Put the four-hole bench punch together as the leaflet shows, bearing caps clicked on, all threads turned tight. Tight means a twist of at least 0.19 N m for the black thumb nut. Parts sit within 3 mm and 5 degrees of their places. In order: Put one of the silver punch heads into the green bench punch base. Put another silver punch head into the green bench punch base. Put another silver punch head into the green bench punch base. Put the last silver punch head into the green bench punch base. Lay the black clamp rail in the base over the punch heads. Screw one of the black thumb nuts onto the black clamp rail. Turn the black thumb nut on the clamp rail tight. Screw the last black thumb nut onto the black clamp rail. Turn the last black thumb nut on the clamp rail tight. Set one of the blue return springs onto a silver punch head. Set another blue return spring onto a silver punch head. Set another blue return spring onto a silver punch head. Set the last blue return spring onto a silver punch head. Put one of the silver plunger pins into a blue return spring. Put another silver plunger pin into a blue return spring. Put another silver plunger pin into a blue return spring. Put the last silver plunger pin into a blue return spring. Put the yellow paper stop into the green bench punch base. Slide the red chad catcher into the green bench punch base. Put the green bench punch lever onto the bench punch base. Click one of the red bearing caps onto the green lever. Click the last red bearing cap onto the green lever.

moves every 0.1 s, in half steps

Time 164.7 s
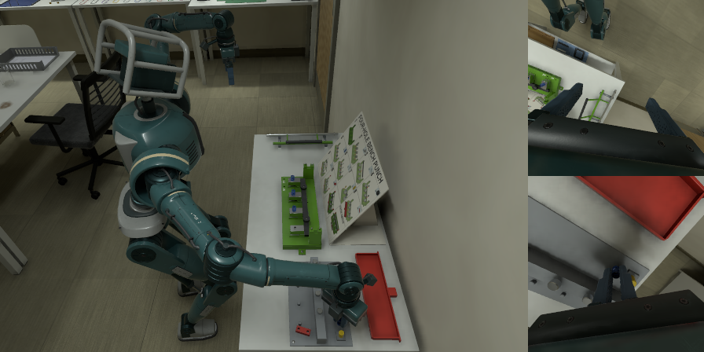C542 R540744368501600500569499428013e466674370 L457664578500600501482499598110e390624608

R481452555504500495500
R472448574507500495500
R469454587507500495500
R468466594507500495500
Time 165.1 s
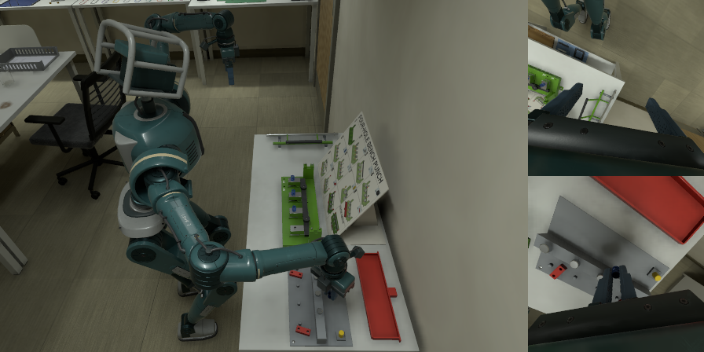C542 R534733385506600504569499428013e459670365 L457664578500600501482499598110e390624608

R468474597508500494500e481488488
R466480596508500494500
R467484598508500494500
R467486598508500494500
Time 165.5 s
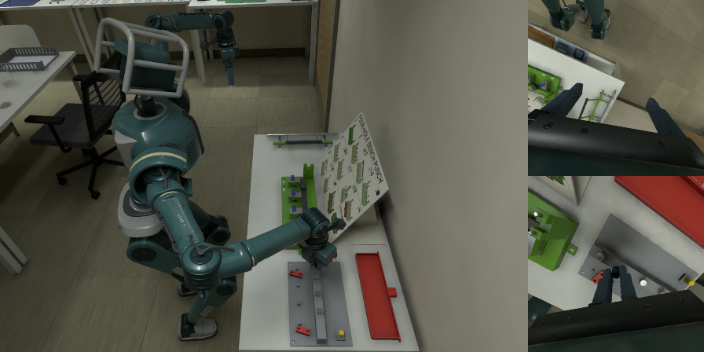C542 R527729406511599509569499428013e455669363 L457664579500600501482499598110e390623608

R465484597508500494500
R465484597508500494500
R467486598508500494500
R467490598508500494500e523494513 Le500502500
